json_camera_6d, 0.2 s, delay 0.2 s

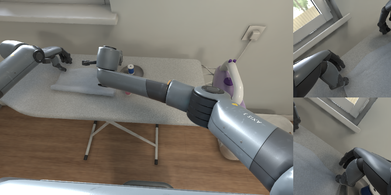R -158 -145 733, -8 43 90, 4 -90 44, 31, tips 16 23 123, 26 71 124, 6 70 125, -13 40 67. L -394 -159 742, 12 46 88, -20 88 -43, 30, tips 17 -23 123, 26 -70 124, 6 -70 125, -15 -71 121. Camera 1432, 0 -56 -83
{"right": {"position": [-0.158, -0.145, 0.733], "rotation": [-0.996, -0.066, -0.056, 0.035, -0.899, 0.436], "gripper": 0.031, "thumb": [0.016, 0.023, 0.123], "index": [0.026, 0.071, 0.124], "middle": [0.006, 0.070, 0.125], "ring": [-0.013, 0.040, 0.067]}, "left": {"position": [-0.394, -0.159, 0.742], "rotation": [0.972, 0.124, -0.198, -0.200, 0.879, -0.433], "gripper": 0.030, "thumb": [0.017, -0.023, 0.123], "index": [0.026, -0.070, 0.124], "middle": [0.006, -0.070, 0.125], "ring": [-0.015, -0.071, 0.121]}}

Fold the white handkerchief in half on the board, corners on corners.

{"right": {"position": [-0.155, -0.169, 0.725], "rotation": [-0.997, -0.061, -0.053, 0.033, -0.905, 0.425], "gripper": 0.032, "thumb": [0.017, 0.023, 0.123], "index": [0.026, 0.071, 0.124], "middle": [0.006, 0.070, 0.125], "ring": [-0.013, 0.040, 0.066]}, "left": {"position": [-0.392, -0.183, 0.734], "rotation": [0.973, 0.126, -0.196, -0.199, 0.885, -0.420], "gripper": 0.031, "thumb": [0.017, -0.023, 0.123], "index": [0.026, -0.070, 0.124], "middle": [0.006, -0.070, 0.125], "ring": [-0.014, -0.071, 0.121]}}
